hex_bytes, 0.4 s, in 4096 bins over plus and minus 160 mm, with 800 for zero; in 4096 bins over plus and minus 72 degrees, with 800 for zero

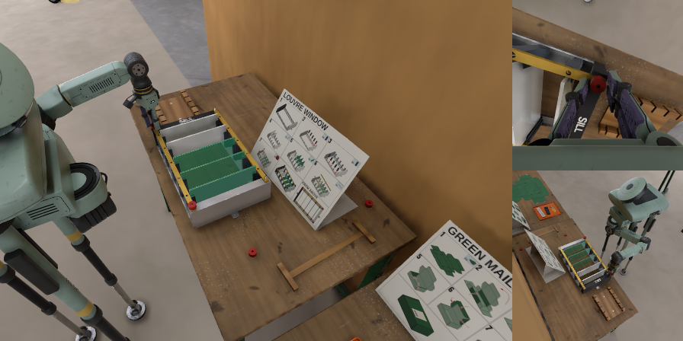R -402 754 974, 0 100 0, -73 0 68, 32. Base. Camera 871, 0 72 69, 100 0 0

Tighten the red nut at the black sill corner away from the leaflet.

7FE7FD805802805341B7C800800800
